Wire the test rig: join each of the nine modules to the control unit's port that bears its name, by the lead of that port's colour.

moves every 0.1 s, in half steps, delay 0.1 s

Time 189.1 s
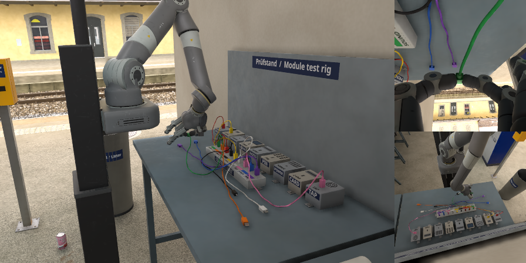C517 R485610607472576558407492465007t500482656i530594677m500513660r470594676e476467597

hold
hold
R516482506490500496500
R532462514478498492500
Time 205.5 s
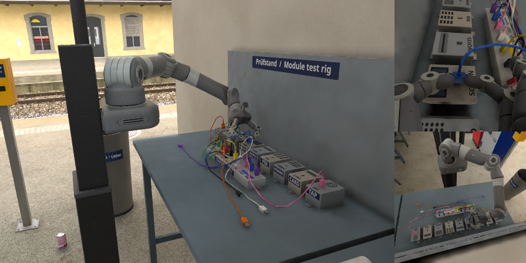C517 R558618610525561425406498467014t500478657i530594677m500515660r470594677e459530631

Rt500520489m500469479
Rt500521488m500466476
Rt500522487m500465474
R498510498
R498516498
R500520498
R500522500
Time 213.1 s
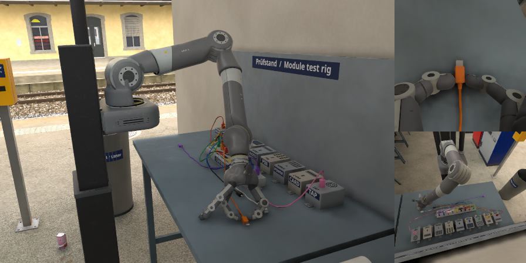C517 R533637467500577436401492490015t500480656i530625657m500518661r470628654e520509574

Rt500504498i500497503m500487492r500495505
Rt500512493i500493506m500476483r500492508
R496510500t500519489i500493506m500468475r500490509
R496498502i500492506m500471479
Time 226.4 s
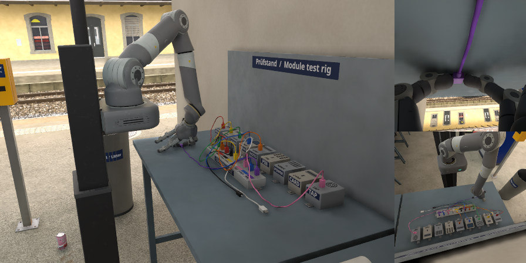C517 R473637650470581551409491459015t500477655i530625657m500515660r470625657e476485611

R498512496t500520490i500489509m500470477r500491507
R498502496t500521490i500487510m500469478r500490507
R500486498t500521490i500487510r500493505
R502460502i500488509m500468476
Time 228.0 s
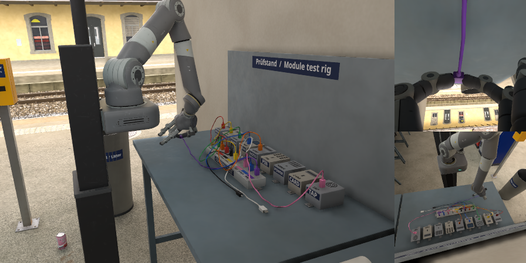C517 R473622647470580552409492460011t500479657i530606671m500513660r470600675e471471604

R521406434r500501499
R527414416t500512493m500479486r500500499
R535432402t500515492m500476483r500497501e487448428
R542452393t500517491m500473481
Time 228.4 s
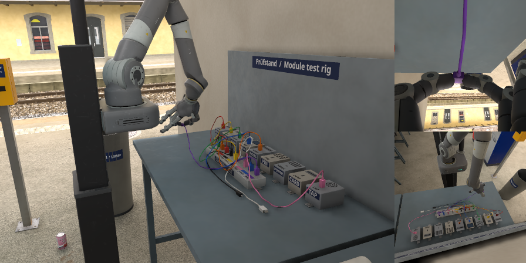C517 R477602633471580552409493460011t500479657i530607671m500513660r470599674e467454586

R544466387t500518489m500470478r500496502
R546474385t500520488m500468475
R546476381
R544476381496498500500
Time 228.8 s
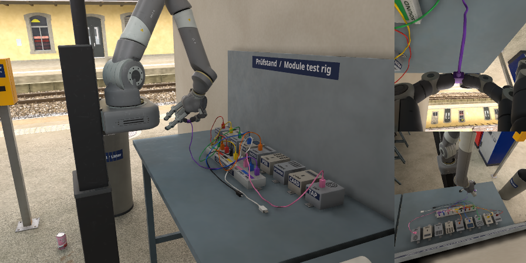C517 R487593609470580552409493460011t500479657i530606671m500513660r470595676e468447573

R544476383490498498500
R546476385482496494500e490486472
R558476393472492490500e476484484
R569478401462488485500e470488494
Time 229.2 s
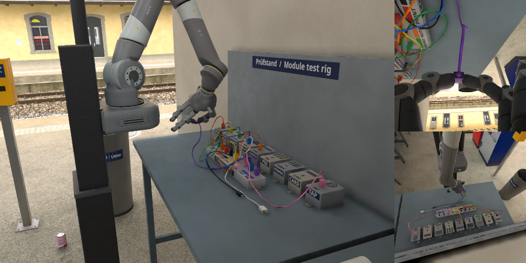C517 R496588583472584547409492459011t500479657i530606671m500513660r470594677e469444564

R585482415456488479500e472494510
R599486427452490475500
R607490442450490475500
R611492452448492473500
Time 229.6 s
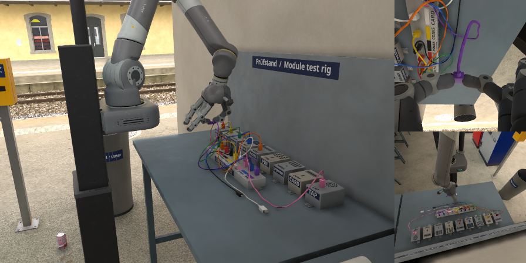C517 R514584562482597518411492454011t500479657i530606671m500513660r470594677e463442565

R612496468448496469500
R610502484448500469500
R602506501452502471500e504574618
R596510513456502473500e502586616
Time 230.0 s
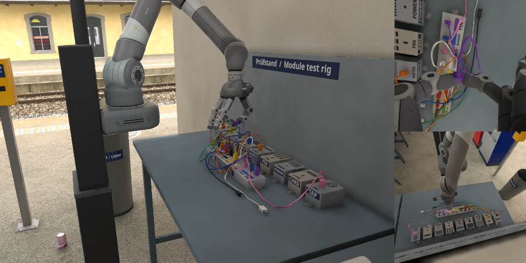C517 R538583553500598481411492455011t500479657i530606671m500513660r470594677e464451583

R588514519460502475500e500600616
R578518527462504477500e500612610
R574520531464504477500
R568532529466504480500
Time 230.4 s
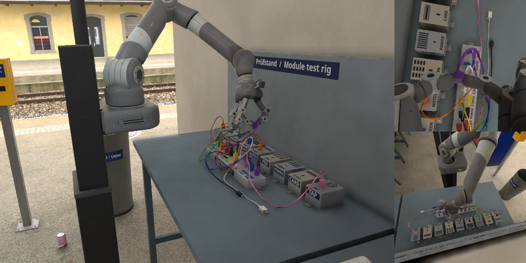C517 R557585556515587453409494460011t500479657i530606671m500513660r470594677e466471607

R560548525468504482500
R554556523468504484500
R544568519472504486500
R528590512478502488500t500518489i500501499m500470478r500499500
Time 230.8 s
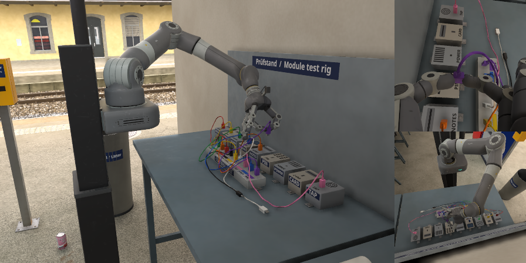C517 R571594562523570432407496465011t500479657i530606671m500513660r470594677e468500622

R514596506486502492500t500522488m500466475
R506576502e502582508
R500548500t500521488m500467476
R498520500t500521488m500466475
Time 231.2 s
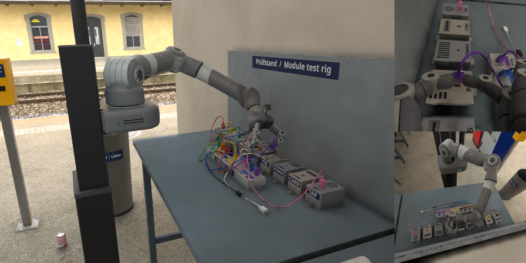C517 R575613563525560424406497467011t500480657i530603673m500514660r470593677e471525626

Rt500519490i500504497m500469479r500499500
Rt500516492i500502499m500474483r500495502
Rt500513493m500477486r500496502
Rt500516491i500504497m500474483r500500501
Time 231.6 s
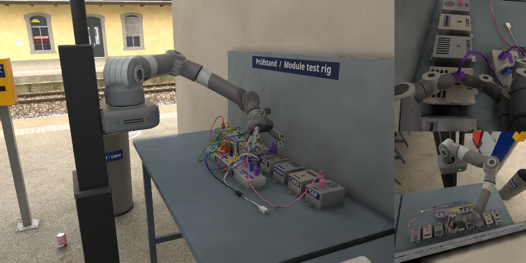C517 R575615563525561425406498467011t500480658i530602674m500514661r470592677e471527627

Rt500518490i500504497m500471480r500503499
R502502500t500520488m500468477
R502506500498498498500t500522487i500506496m500466474r500502499e492520504
R500508500t500523486m500465473r500502499e490530506
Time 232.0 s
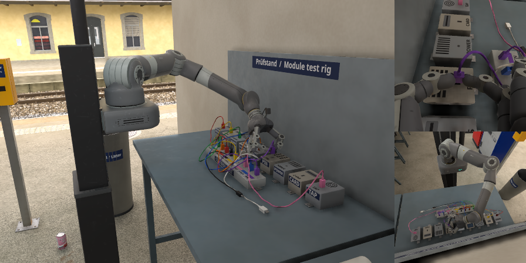C517 R575615563525561425406498467011t500480658i530601675m500514661r470592677e471527627

R500508502498500498500
R500508500
R500508498
R500508498
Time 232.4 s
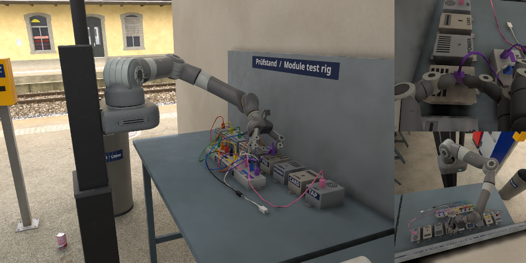C517 R575617564526560424406498466010t500480658i530603673m500514661r470594676e469532627

R502508500
R502508500
hold
hold
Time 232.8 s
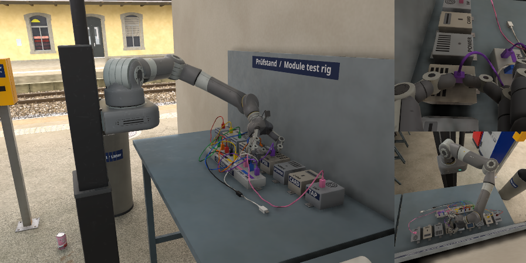C517 R575618564526560424406498466010t500480658i530603673m500514661r470595676e469532627

R500510498
R500516498
R500520500
R500522498
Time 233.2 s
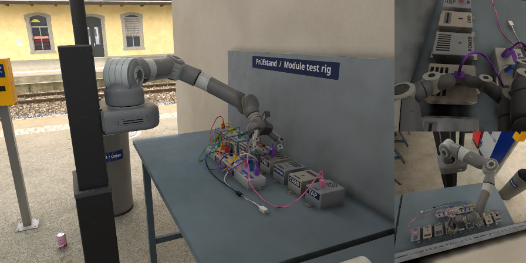C517 R575619564527560424406498466010t500480658i530603673m500514661r470595676e469533627

R500524498
R500528498
hold
hold
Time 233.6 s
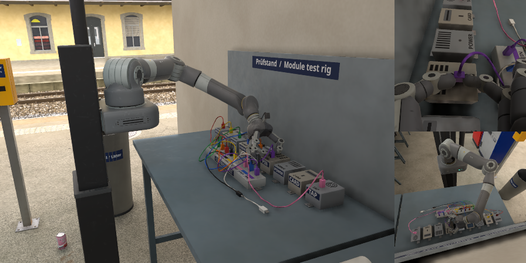C517 R575620564526560424406498466011t500480657i530603673m500514661r470595676e470534627

R502520496
hold
R500518496i500506496
R500512496t500515491i500510494m500474482r500507497
R500506496t500503498i500517488m500494494r500517491
R500504496498498500500t500493500i500513491m500510499r500526483
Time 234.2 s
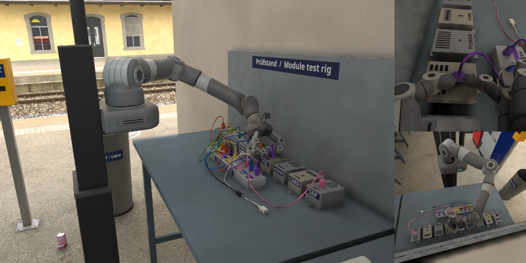C517 R575620564526560424406498466011t500480657i530605672m500514661r470596676e470533627

Rt500492500i500514489m500512499r500523483
R498504494498494500500t500491501i500507494m500512500r500524482
R494498496498492500500t500495501i500506494m500507501r500525481
R488478500t500498500i500503497m500502500r500525480
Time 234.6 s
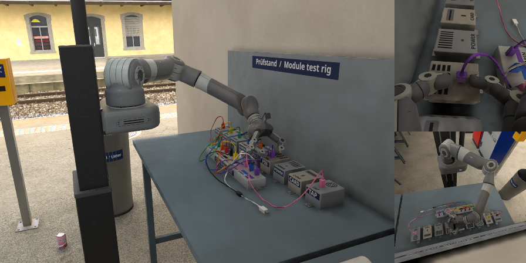C517 R576620564529560426407499463028t500474657i530622660m500524660r470607670e469533627

R486456508498498502500m500499500r500526478
R482436520506500500500t500501500r500528475
R476426526518500496500r500528474
R486436524534498486500r500514485
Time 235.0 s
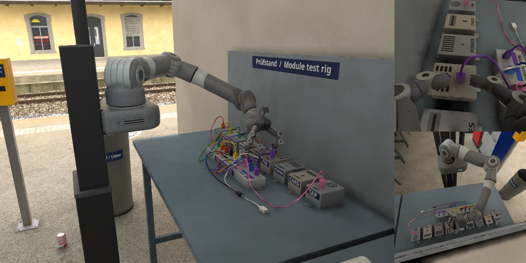C517 R574612567531561427408502462031t500472657i530624657m500526660r470625657e464527629

R494452510544500481500r500503497
R498460502548502481500r500492509
R496458500546500481500r500491509e495380462
R492440494540500481500r500492508e487388458
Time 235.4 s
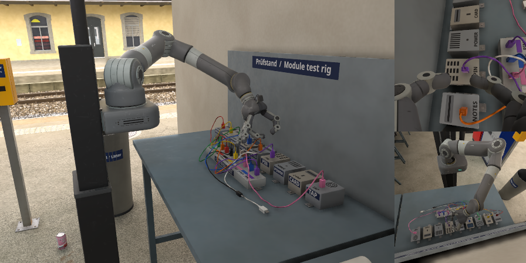C517 R572600571541576449410526466030t500472658i530624657m500526660r470633649e459501626

R490424488532502484500e481396454
R486434466526516486500e485426464
R483456442522532486500
R483478432520542484500
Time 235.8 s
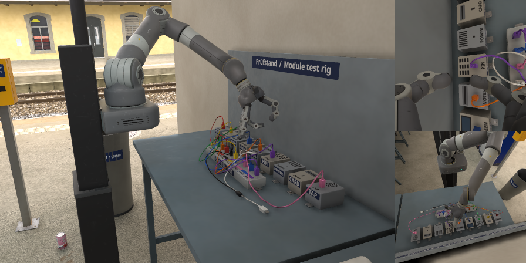C517 R570586568550580468413546480030t500472658i530624657m500526660r470625656e455480617

R483496432520546482500
R483504436520546482500
R485508438522546484500
R485510440520546484500
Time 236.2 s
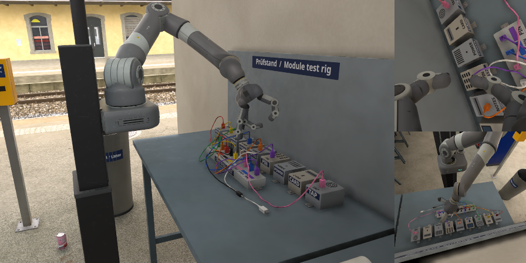C517 R566584553549579464420557517030t500472658i530624657m500526660r470625656e457477615

R485510442520546482500
R487508446520546482500
R487508446520546482500
R487508446518546482500
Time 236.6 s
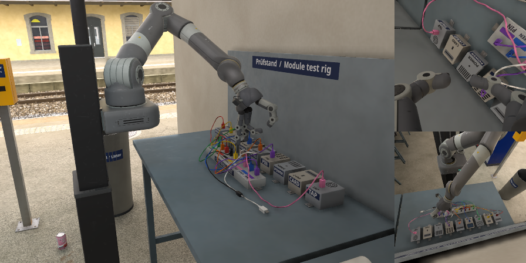C517 R563586540546579460441561553030t500472658i530624657m500526660r470625656e462478614

R487508446518546482500
R487508446518546480500
R487508446518546480500
R487508446518544480500
